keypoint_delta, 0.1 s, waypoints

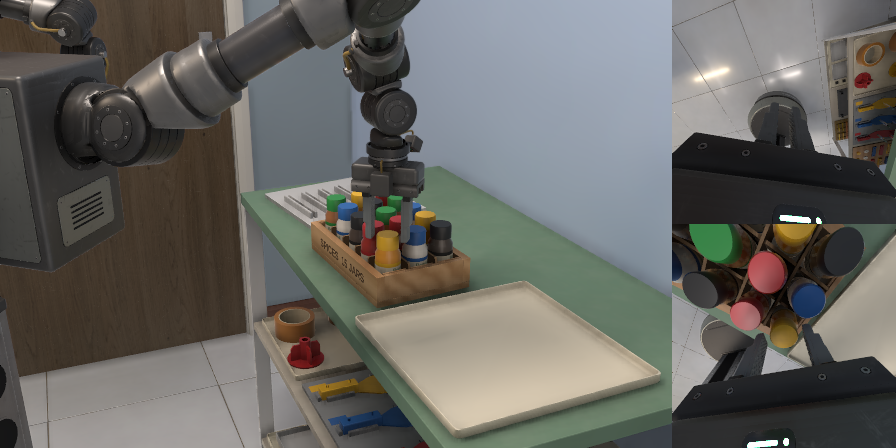R 76 476 1175, 0 100 0, 94 0 -35, 50. L -525 443 1590, 0 100 0, 99 0 -16, 16. Base. Camera 1375, -1 36 93, 100 2 0

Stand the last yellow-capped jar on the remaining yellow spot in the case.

R500480501501499500501499499 L499500500500499500500499500 B500500500
